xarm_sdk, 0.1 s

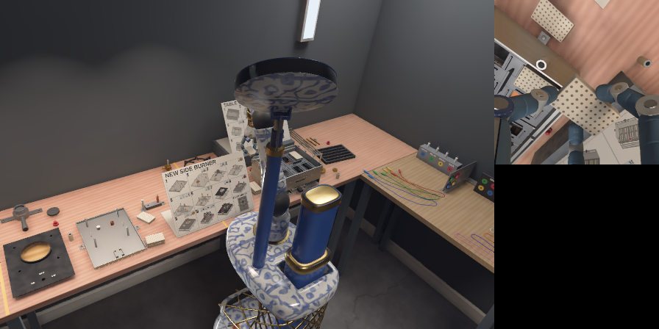R 479 -172 176, -2 -4 -100, 99 16 -3, 48, tips 0 -32 146, 29 15 146, -28 16 146. Base. Camera -814 814 1202, 66 -49 -57, -55 -83 8
arm.set_servo_cartesian([479.5, -172.4, 176.5, -178.5, 2.3, 99.2])
arm.set_gripper_position(289)
arm.move_thumb(0.0, -31.8, 145.6)
arm.move_index(28.5, 15.4, 146.1)
arm.move_middle(-28.4, 15.5, 145.9)
base.move(0.0, 0.0, 0.0)

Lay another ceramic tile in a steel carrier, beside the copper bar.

arm.set_servo_cartesian([455.9, -217.5, 174.4, -177.1, 4.1, 100.1])
arm.set_gripper_position(200)
arm.move_thumb(0.0, -25.6, 143.9)
arm.move_index(17.1, 10.9, 142.9)
arm.move_middle(-17.8, 10.5, 142.8)
base.move(0.0, -0.1, 0.0)
